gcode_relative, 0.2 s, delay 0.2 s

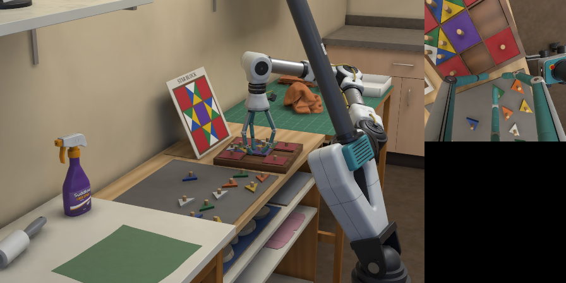R 543 -231 841, 0 -1 -100, -73 69 0, 35, tips 0 -24 199, 21 12 199, -21 12 200. Base. Camera -509 1644 1590, 52 -79 -32, -84 -55 0

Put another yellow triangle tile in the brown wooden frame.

G91 G1 X-20.0 Y39.0 Z-0.8 A-0.3 B-0.2 C-1.5 S35.4
